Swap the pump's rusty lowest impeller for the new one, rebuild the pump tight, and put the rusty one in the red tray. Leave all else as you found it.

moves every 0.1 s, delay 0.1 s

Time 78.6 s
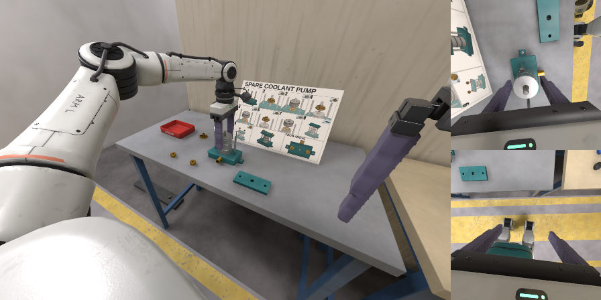C535 R551545266500600500578500437128e602499214 L500589382500600500451500413078e443514334

L500512500
L500505500
hold
hold
hold
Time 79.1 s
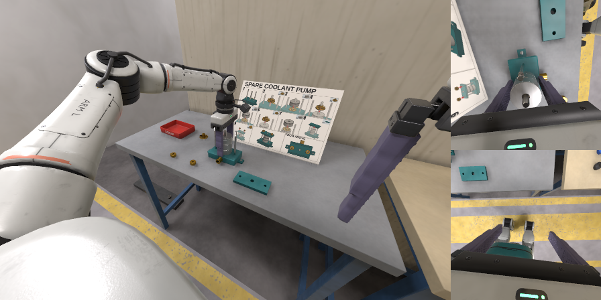C535 R551545266500600500578500437128e602499215 L500594382500600500451500413059e444515334

hold
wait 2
L501491500
L501482500
L501470500
L500465500
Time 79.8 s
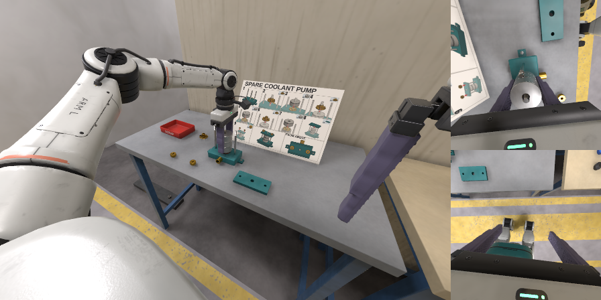C535 R551545266500600500578500437128e602499214 L500588382500600500451500413056e444513333

L500461500
L500462499
L500463499
L501466500
L501473500
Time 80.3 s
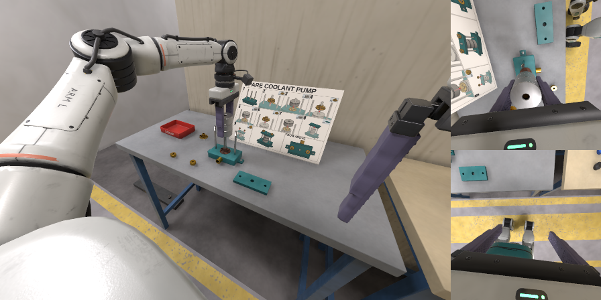C535 R551545266500600500578500437128e602499214 L500571382500600500451500413056e445508331

L500480499
L499489499
L500494500
hold
hold
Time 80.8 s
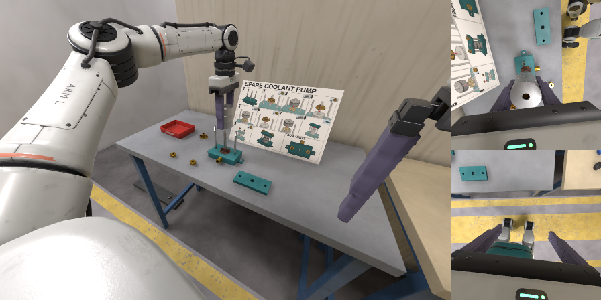C535 R551545266500600500578500437128e602499214 L500564382500600500451500413056e447505330

hold
L496494500
L491491502
L480492504
L469495507
L458498509
